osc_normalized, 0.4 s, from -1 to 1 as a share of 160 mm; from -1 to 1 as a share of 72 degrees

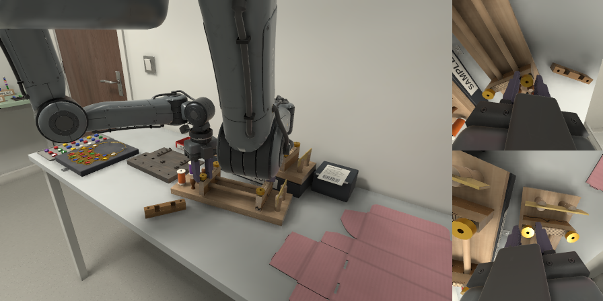R 491 -94 92, 0 0 -100, -86 -52 0, 33. L 358 74 91, 0 0 -100, -92 39 -1, 33. Base. Camera -168 -400 503, 73 53 -42, 59 -81 1

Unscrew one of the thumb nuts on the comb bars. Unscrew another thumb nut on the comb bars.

[-0.003, -0.001, 0.000, -0.001, -0.002, -0.671, 0.30, 0.001, 0.001, 0.001, 0.003, 0.004, -0.668, 0.31, 0.000, 0.000, 0.000]
